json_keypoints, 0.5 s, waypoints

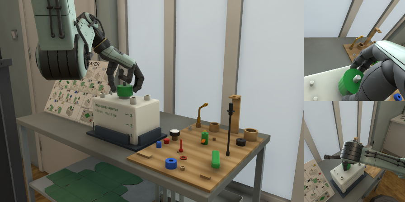R 121 517 192, -2 15 -99, 99 13 0, 62, tips 18 17 149, 31 97 150, 8 98 150, -14 51 68. Base. Camera 301 -458 385, -7 97 -24, 100 7 -1
{"arm": {"points": [123.8, 499.1, 310.5, 80.7, 512.1, 192.1, 161.6, 522.6, 191.8], "thumb": [18.5, 16.6, 148.8], "index": [30.9, 96.6, 150.1], "middle": [7.7, 97.8, 149.8], "ring": [-13.6, 50.6, 67.9]}, "base": [0.0, 0.0, 0.000]}

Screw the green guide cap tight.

{"arm": {"points": [137.2, 502.9, 310.4, 95.7, 485.5, 191.9, 149.9, 546.3, 192.0], "thumb": [18.6, 16.3, 148.8], "index": [30.9, 96.9, 150.1], "middle": [7.7, 96.8, 149.8], "ring": [-13.5, 48.3, 79.3]}}
